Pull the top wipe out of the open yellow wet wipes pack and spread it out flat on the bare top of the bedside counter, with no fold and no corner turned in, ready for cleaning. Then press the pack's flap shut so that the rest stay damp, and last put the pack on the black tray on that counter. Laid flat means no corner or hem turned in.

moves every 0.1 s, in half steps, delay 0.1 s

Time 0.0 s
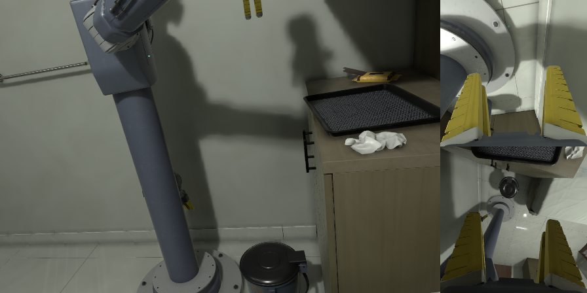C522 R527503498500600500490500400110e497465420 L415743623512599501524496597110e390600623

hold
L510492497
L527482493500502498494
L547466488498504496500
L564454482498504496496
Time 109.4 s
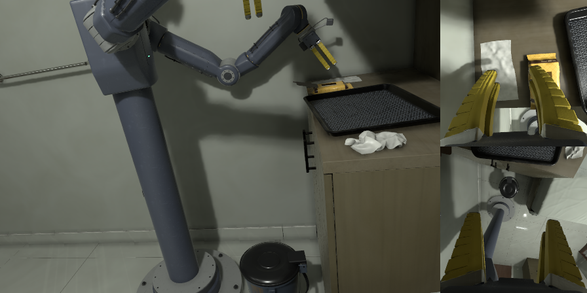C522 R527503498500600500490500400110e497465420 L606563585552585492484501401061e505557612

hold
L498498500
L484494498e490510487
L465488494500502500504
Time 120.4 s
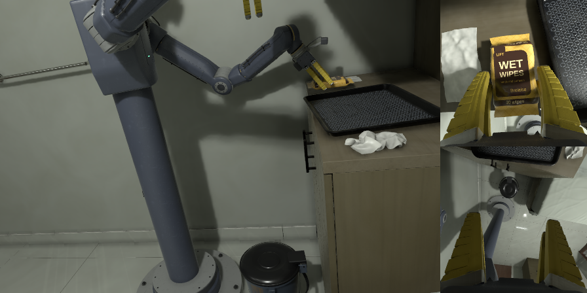C522 R527503498500600500490500400110e497465420 L596574565557582491482502402086e498565612

hold
hold
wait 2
L500496484500500500504
L500494466500500500505
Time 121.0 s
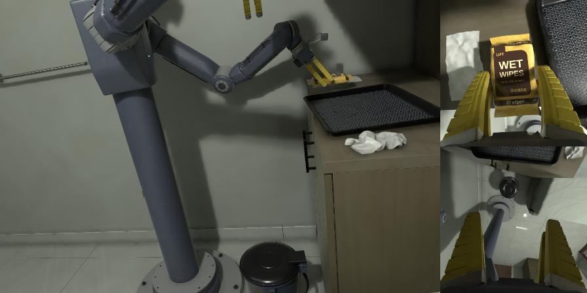C522 R527503498500600500490500400110e497465420 L596573565557582491482502402086e499564611

L501496443500502500500e505490459
L502498429500506500500
L501496421500508498500
L500498419500510498500
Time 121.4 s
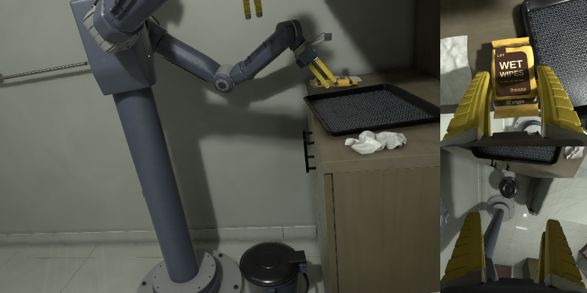C522 R527503498500600500490500400110e497465420 L597572551556582490479502402086e501561602

L500500417498512500500
L502500417498512500500
L502498417500512500500
L500500419500512500500e519462470
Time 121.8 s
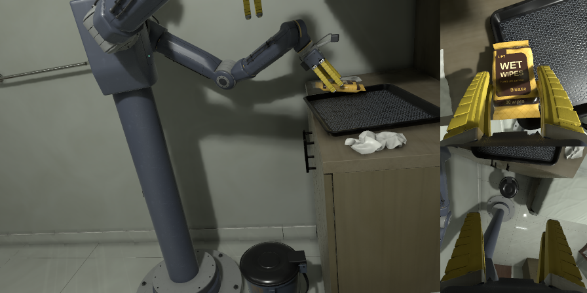C522 R527503498500600500490500400110e497465420 L597573533555582485471502404086e503554592

L499504428500510500500e517464478
L501510441498508498500e514470484
L501520458498506500500e511478495
L499530478e506492499
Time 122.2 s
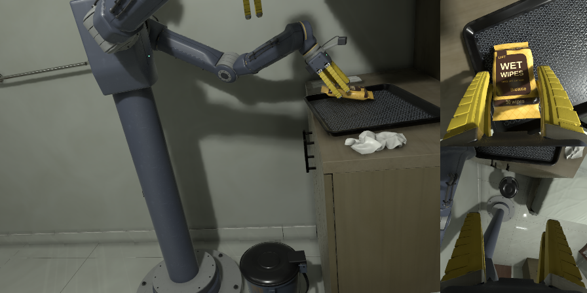C522 R527503498500600500490500400110e497465420 L597574519555582482465502406086e506548589

L499532492
L500530496
L500524498
L500518498
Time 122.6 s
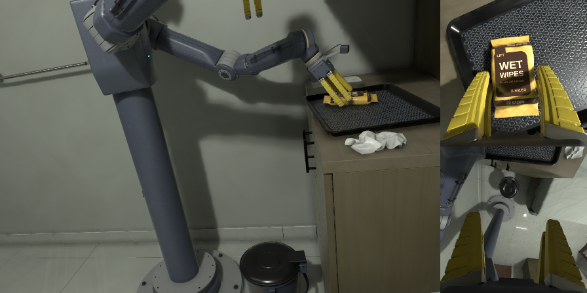C522 R527503498500600500490500400110e497465420 L598581516554582481464502407086e506548588

hold
hold
hold
L500512500502500500513
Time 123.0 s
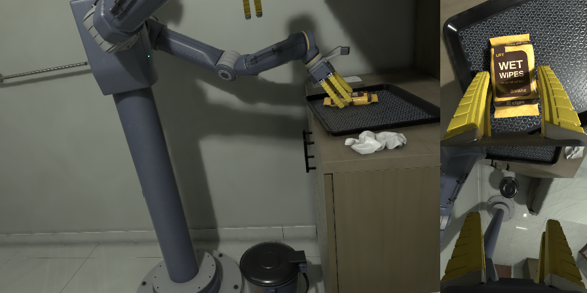C522 R527503498500600500490500400110e497465420 L598581516554582480464501407086e506548588

hold
hold
L498506500
L498488500
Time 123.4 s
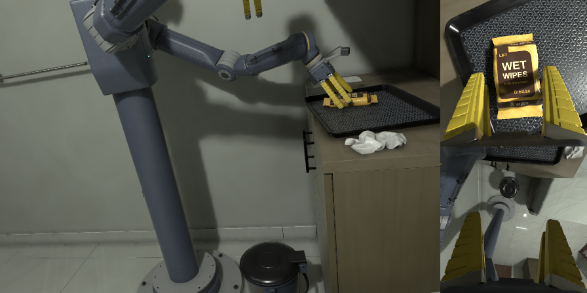C522 R527503498500600500490500400110e497465420 L597581516553582480464501407102e506548588

L500466502
L497446506
L490440515500498498500
L474446535500498496500
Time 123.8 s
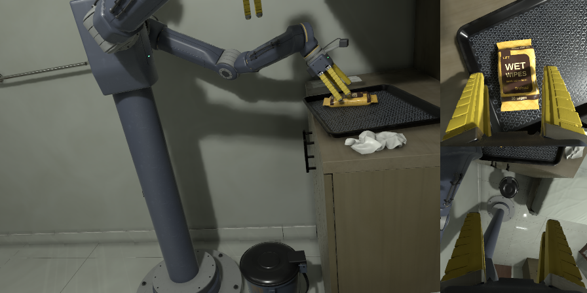C522 R527503498500600500490500400110e497465420 L596571517554582481464502407103e507547590

L459456557499498494503
L450462572497498494500
L445464579497498494505
L443464579499498494500e470552550
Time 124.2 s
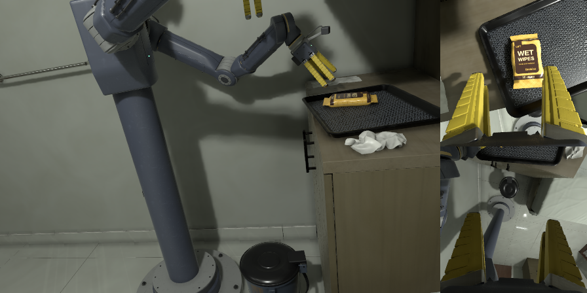C522 R527503498500600500490500400110e497465420 L586562532559578480466502406107e503558602

L443464579499498494500e469548542
L445466577498498496500
L450468572498498496500
L461474557500498496500
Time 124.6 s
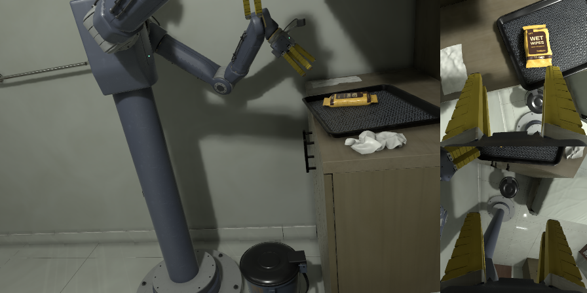C522 R527503498500600500490500400110e497465420 L573554549563575479467501406108e497567612

L473482540
L484492520500498500500
hold
hold
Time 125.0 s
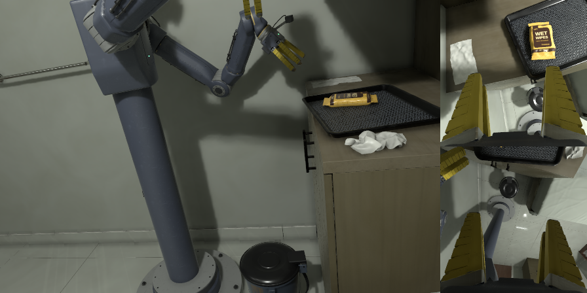C522 R527503498500600500490500400110e497465420 L569551554564574479468501405108e495569615

hold
hold
hold
hold
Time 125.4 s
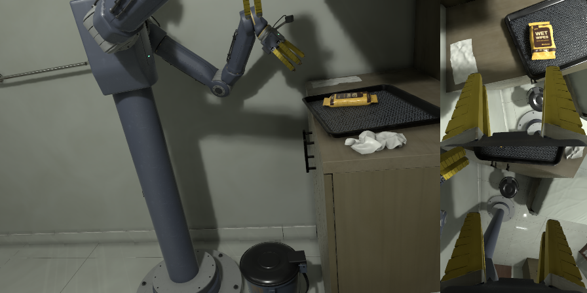C522 R527503498500600500490500400110e497465420 L570551554564574479468501405108e495569615

hold
hold
hold
hold
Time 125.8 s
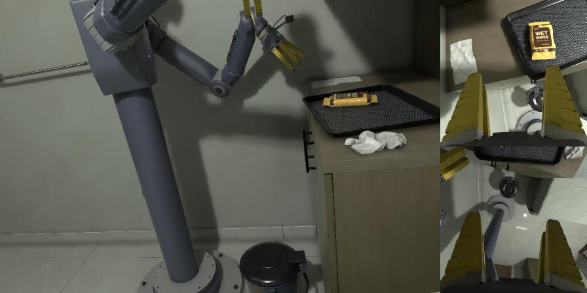C522 R527503498500600500490500400110e497465420 L570551554564574479468501405108e495569615

done
